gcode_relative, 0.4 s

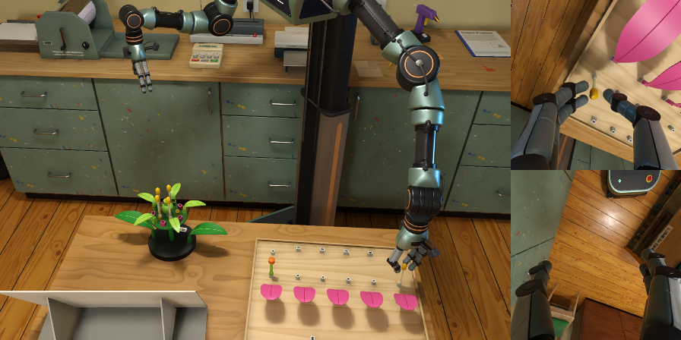R 481 -329 244, 0 0 -100, 0 100 0, 126, tips 0 -75 146, 12 74 147, -12 74 147. L 81 706 95, 0 0 -100, 100 1 0, 21, tips 0 19 145, 12 -18 147, -12 -19 147. Base. Camera 822 1311 1111, -35 -70 -62, -90 44 0

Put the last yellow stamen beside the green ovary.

T2 G91 G1 X0.0 Y0.4 Z-0.6 A0.0 B0.0 C0.0 S11.1
T2 M100 (thumb) 0.0 -4.6 0.1
T2 M100 (index) 0.0 5.9 0.0
T2 M100 (middle) 0.0 5.8 0.1
